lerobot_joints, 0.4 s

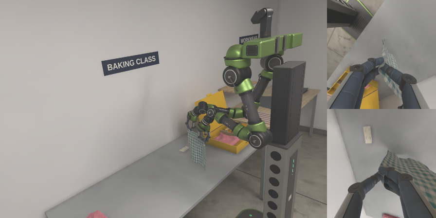R joints -43 16 89 -31 -60 -136, 557 138 289, 24 11 -96, -96 -9 -25, 0, tips 0 -3 145, 12 2 147, -12 6 147. L joints -6 -30 138 -22 -74 -131, 341 216 287, 10 -15 -98, 77 64 -2, 0, tips 0 5 145, 12 -3 147, -12 -2 147. Torso joints 840. Base. Camera -569 1332 1040, 73 -61 -32, -66 -74 -10
{"right_j1.pos": -42.9, "right_j2.pos": 16.3, "right_j3.pos": 89.2, "right_j4.pos": -31.2, "right_j5.pos": -59.5, "right_j6.pos": -136.4, "right_grip.pos": 0, "right_thumb_x.pos": 0.0, "right_thumb_y.pos": -2.8, "right_thumb_z.pos": 145.3, "right_index_x.pos": 11.5, "right_index_y.pos": 1.9, "right_index_z.pos": 146.6, "right_middle_x.pos": -11.5, "right_middle_y.pos": 5.6, "right_middle_z.pos": 147.3, "left_j1.pos": -5.6, "left_j2.pos": -29.8, "left_j3.pos": 138.0, "left_j4.pos": -21.6, "left_j5.pos": -74.3, "left_j6.pos": -131.0, "left_grip.pos": 0, "left_thumb_x.pos": 0.0, "left_thumb_y.pos": 4.5, "left_thumb_z.pos": 144.7, "left_index_x.pos": 11.5, "left_index_y.pos": -3.0, "left_index_z.pos": 146.8, "left_middle_x.pos": -11.5, "left_middle_y.pos": -2.4, "left_middle_z.pos": 147.1, "t1.pos": 839.9, "forward.pos": 0.0, "left.pos": 0.0, "turn_left.pos": 0.0}

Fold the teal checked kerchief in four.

{"right_j1.pos": -42.8, "right_j2.pos": 16.3, "right_j3.pos": 89.2, "right_j4.pos": -31.2, "right_j5.pos": -59.5, "right_j6.pos": -136.4, "right_grip.pos": 0, "right_thumb_x.pos": 0.0, "right_thumb_y.pos": 20.8, "right_thumb_z.pos": 130.6, "right_index_x.pos": 11.5, "right_index_y.pos": -17.3, "right_index_z.pos": 135.9, "right_middle_x.pos": -11.5, "right_middle_y.pos": -13.6, "right_middle_z.pos": 137.4, "left_j1.pos": -5.6, "left_j2.pos": -29.8, "left_j3.pos": 138.0, "left_j4.pos": -21.5, "left_j5.pos": -74.3, "left_j6.pos": -131.1, "left_grip.pos": 0, "left_thumb_x.pos": 0.0, "left_thumb_y.pos": -18.4, "left_thumb_z.pos": 131.0, "left_index_x.pos": 11.5, "left_index_y.pos": 16.6, "left_index_z.pos": 136.2, "left_middle_x.pos": -11.5, "left_middle_y.pos": 17.0, "left_middle_z.pos": 136.1, "t1.pos": 839.9, "forward.pos": 0.1, "left.pos": -0.2, "turn_left.pos": 0.0}
